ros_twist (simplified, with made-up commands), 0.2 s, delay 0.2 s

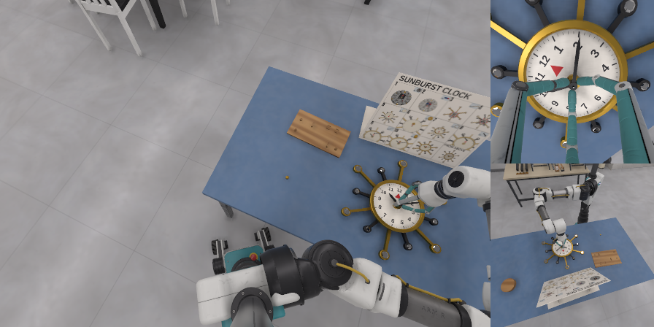R 167 -651 874, 0 0 -100, -86 51 1, 16, tips 0 -13 199, 13 8 199, -13 7 199. Base. Camera 133 -23 1755, 35 -7 -93, -22 -98 -1

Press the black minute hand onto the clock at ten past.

twist: {linear: {x: -0.002, y: 0.003, z: 0.015}, angular: {x: 0.00, y: 0.00, z: 0.00}}
gripper: {position: 0.024}
thumb: {thumb_x: 0.000, thumb_y: 0.000, thumb_z: 0.000}
index: {index_x: 0.000, index_y: 0.000, index_z: 0.000}
middle: {middle_x: 0.000, middle_y: 0.000, middle_z: 0.000}
cmd_vel: {linear: {x: 0.000, y: 0.000}, angular: {z: 0.00}}
